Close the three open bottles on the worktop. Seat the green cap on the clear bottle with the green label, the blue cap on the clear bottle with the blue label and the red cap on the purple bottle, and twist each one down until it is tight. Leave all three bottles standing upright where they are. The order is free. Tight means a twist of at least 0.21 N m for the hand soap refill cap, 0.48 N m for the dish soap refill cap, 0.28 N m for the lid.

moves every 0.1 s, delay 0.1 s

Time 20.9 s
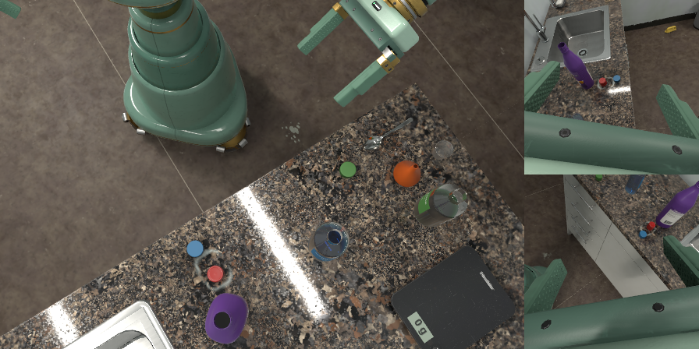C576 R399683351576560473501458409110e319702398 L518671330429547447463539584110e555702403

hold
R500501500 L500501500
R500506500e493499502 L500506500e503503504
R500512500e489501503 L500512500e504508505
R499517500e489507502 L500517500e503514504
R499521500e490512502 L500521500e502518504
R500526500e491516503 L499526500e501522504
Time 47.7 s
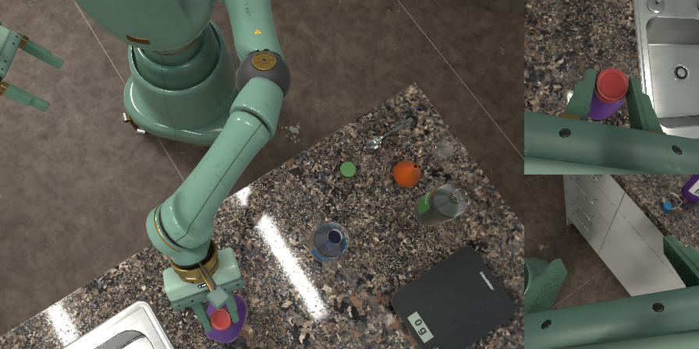C576 R398730351576560473502458409110e304738395 L483720243522575437406500467035e500698341

L500504499501500500500
L500504500501498500500
L501503500500496500500
L501503500
L500504501501501500500
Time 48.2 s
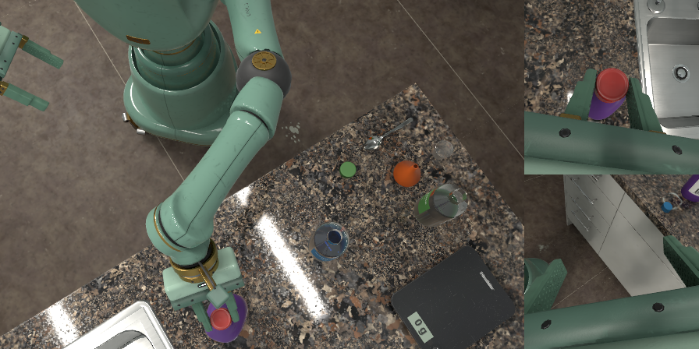C576 R398730351576560473502458409110e304738395 L483720243523575438406500465035e499698340

L501504500501504500500
L501503499
L501503500501499500500
L501504500500496500500
hold
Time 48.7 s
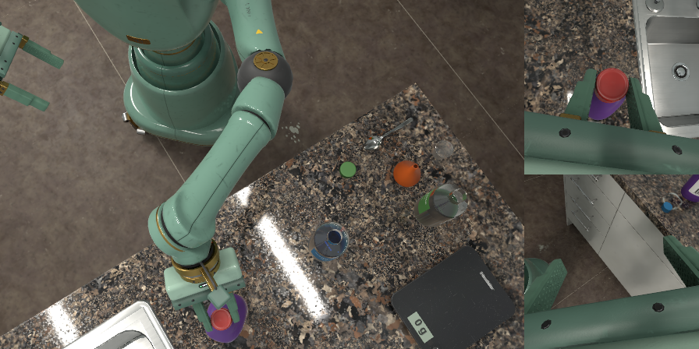C576 R398730351576560473501458409110e304738395 L483720243522575438406500467035e500698341

L500503500501501500500
L499504499501503500500
L500504498501503500500
L501504499500500500500
L500503500500497500500
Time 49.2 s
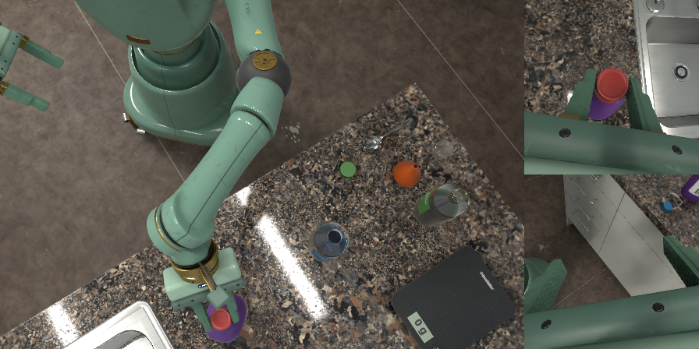C576 R398730351576560473502458409110e304738395 L483720243521575438405500468035e499698341

hold
hold
L499504500500502500500
L500504500500503500500
L501504500501501501500
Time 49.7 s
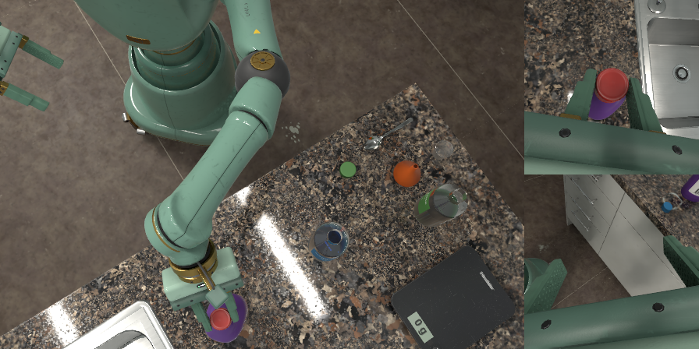C576 R398730351576560473502458409110e304738395 L482720243522575438406500466035e499698341

L501503500501498501500
L501504501501496500500
L501504501501498500500
L501503500501502500500
L501504500501504500500
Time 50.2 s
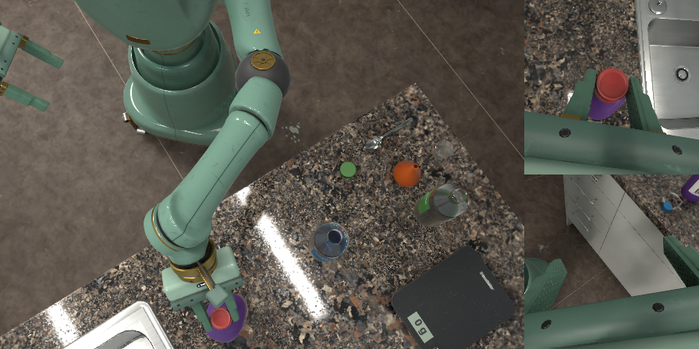C576 R398730351576560473501458409110e304738395 L483720243523575438406500465035e499698341

L502504500
L502504499501498500500
L502504499501496500500
L501503499
L500504499500501500500
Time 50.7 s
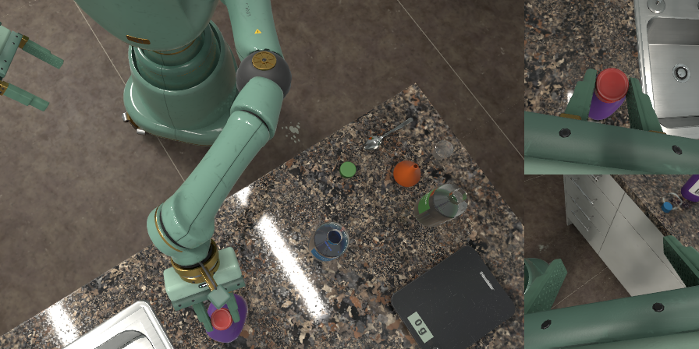C576 R398730351576560473501458409110e304738395 L483720243523575438406500465035e499698340

L500504499500503500500
L500503498
L499503499500499500500
L498504499500497500500
L499504499
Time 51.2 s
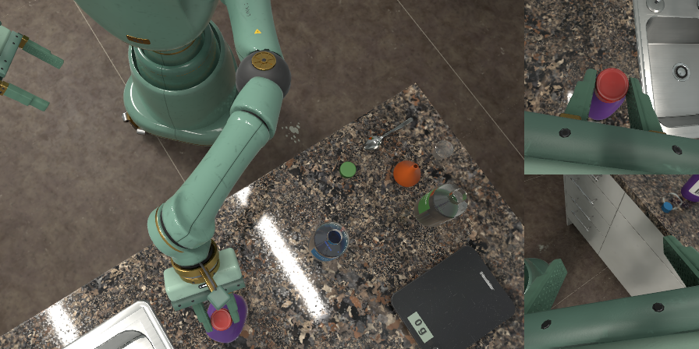C576 R398730351576560473502458409110e304738395 L483720243522575438406500467035e499698340

L499503500500500501500
L499504500500503501500
hold
L500503501501500501500
L500503501501497500500
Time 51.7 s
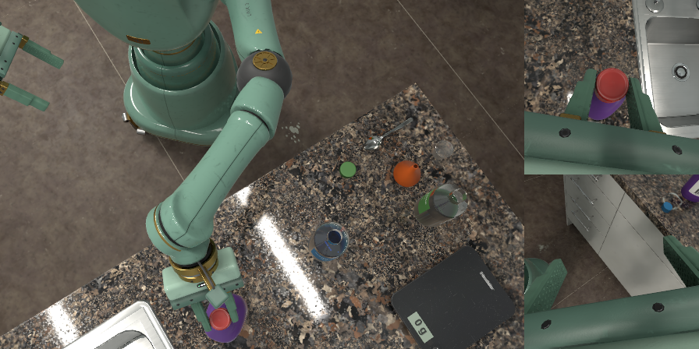C576 R398730351576560473502458409110e304738395 L482720243522575437405500468035e499698341

L501504501
hold
L502504501501502501500
L503504501501503501500
L502504500
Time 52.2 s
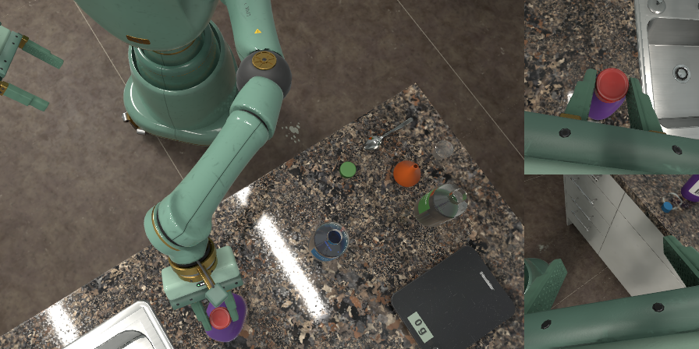C576 R398730351576560473501458409110e304738395 L483720243522575437406500467035e501698341

L502504499501498500500
L502504499501496500500
L501504499
L501504498501502500500
L501503498501504500500
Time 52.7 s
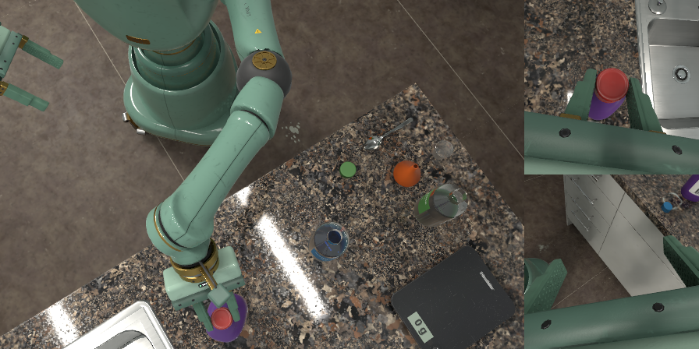C576 R398730351576560473502458409110e304738395 L483720243523575438406500465035e499698341

L502503499
L501504499500499500500
L500504499500496500500
hold
L500504498500500500500
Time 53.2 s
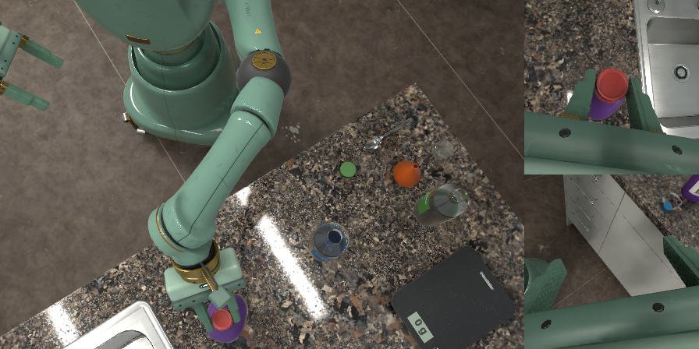C576 R398730352576560473502458409110e304738395 L483720243522575438406500466035e499698340

L499503498500503500500
L499504498500503500500
L499504498500500500500
L498504499500497500500
L498503500500497500500
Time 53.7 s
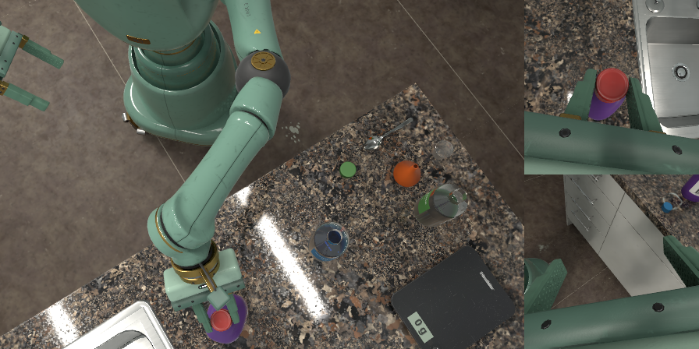C576 R398730352576560473502458409110e304738395 L483720242522575438406500467035e498698340

L498504500500500501500
L499504500501503501500
L499504500501503501500
L499503501
L500504502501498501500
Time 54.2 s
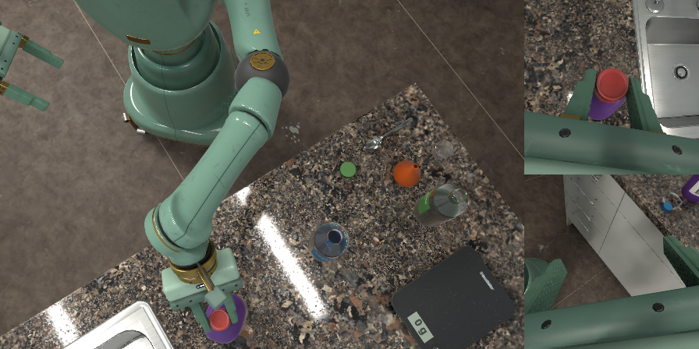C576 R398730351576560473502458409110e304738395 L482720243522575437405501468035e499698340

L501504502501496501500
L500504502501498501500
L500504502501501501500
hold
hold
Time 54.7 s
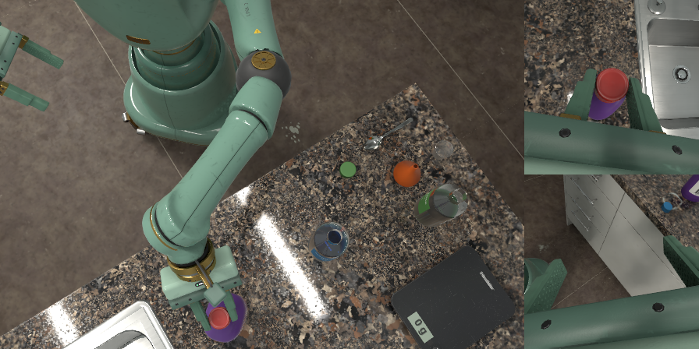C576 R398730351576560473502458409110e304738395 L482720243523574437406500466035e500698341

hold
L499497501
L499489503
L498479507501501500500
L496475513
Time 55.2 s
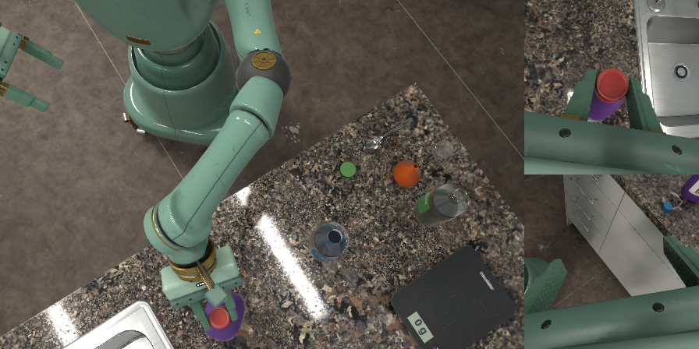C576 R399730351576560474502458409110e304738395 L482718244522576438406500466035e499697341

L494480520
L493488523500500501500
L494495522
L495499518
L497500511
